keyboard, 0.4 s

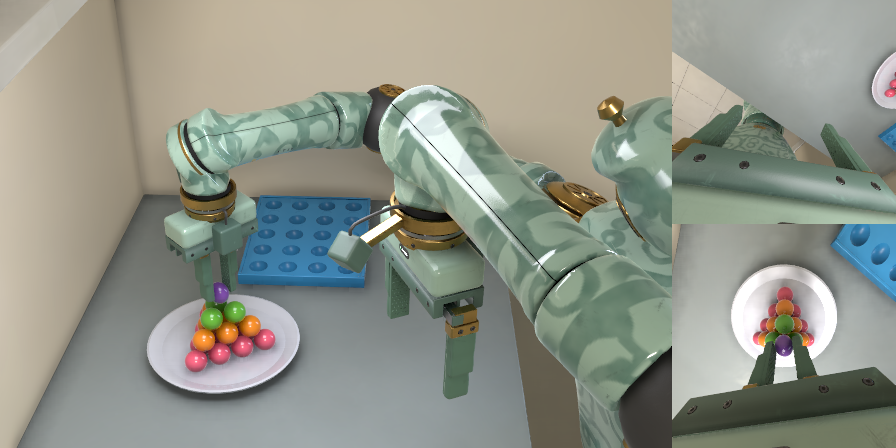R -167 702 962, 0 100 1, 76 0 66, 24. L 74 531 637, 0 100 0, -36 0 93, 110. Base. Camera 813, -1 53 85, 100 1 0

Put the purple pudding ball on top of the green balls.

R> f6 z12
